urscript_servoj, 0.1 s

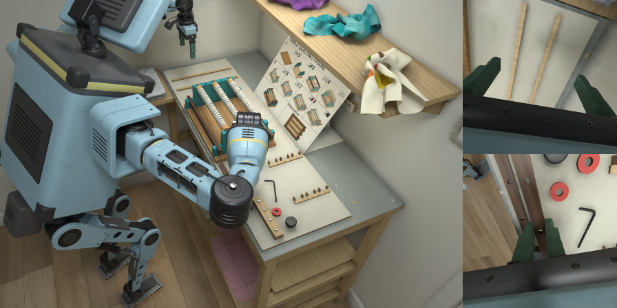R joints 107 88 -83 130 -94 86 -28, 361 -400 83, 1 0 -100, 94 -34 1, 17. L joints 128 30 -94 71 -83 92 -157, 624 216 171, 0 0 -100, 29 96 0, 110. Torso joints 370. Base. Camera -256 -940 992, 50 49 -71, 72 -69 3
servoj([1.8610, 1.5330, -1.4415, 2.2652, -1.6443, 1.4959, -0.4891]) # right
rq_move(216) # right
servoj([2.2348, 0.5231, -1.6439, 1.2314, -1.4517, 1.6122, -2.7345]) # left
rq_move(1) # left
set_torso([0.370])
set_base([0.000, 0.000, 0.0000])

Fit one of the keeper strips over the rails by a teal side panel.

servoj([1.9304, 1.5254, -1.3434, 2.2644, -1.5332, 1.6270, -0.4850]) # right
rq_move(255) # right
set_base([0.000, 0.000, 0.0001])
